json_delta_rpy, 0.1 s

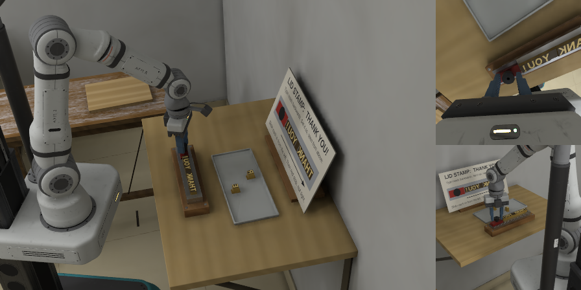R 378 203 78, 0 0 -100, -7 -100 0, 34. Camera 725 -1154 1242, -13 75 -64, 99 13 -5

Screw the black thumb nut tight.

{"arm": {"rotation": {"roll": 0.0, "pitch": 0.0, "yaw": 0.4}, "grip": 0.00}}
